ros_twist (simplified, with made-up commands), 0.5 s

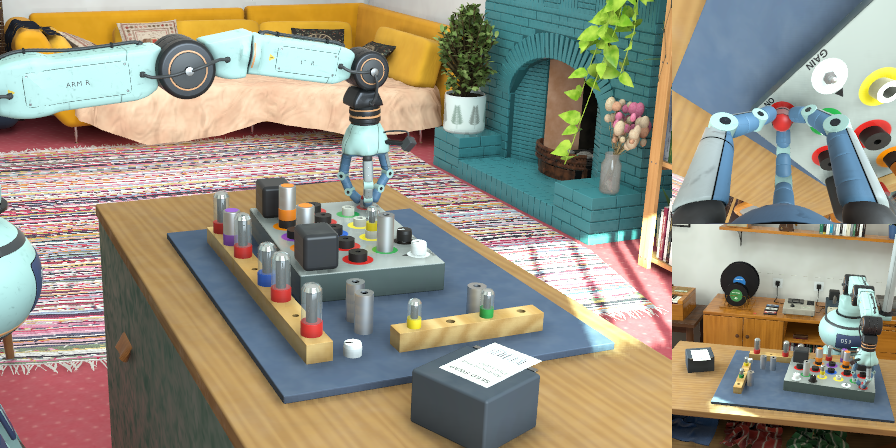R 719 8 82, 4 0 -100, -98 -20 -4, 18, tips 0 -18 146, 13 7 146, -16 8 145. Base. Camera -61 -1744 646, 36 88 -31, 93 -37 1

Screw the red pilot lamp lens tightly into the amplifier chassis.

twist: {linear: {x: -0.001, y: 0.001, z: 0.000}, angular: {x: 0.00, y: 0.00, z: 0.00}}
gripper: {position: 0.022}
thumb: {thumb_x: -0.002, thumb_y: -0.029, thumb_z: 0.011}
index: {index_x: 0.025, index_y: 0.018, index_z: 0.012}
middle: {middle_x: -0.020, middle_y: 0.015, middle_z: 0.007}
cmd_vel: {linear: {x: 0.000, y: 0.000}, angular: {z: 0.000}}
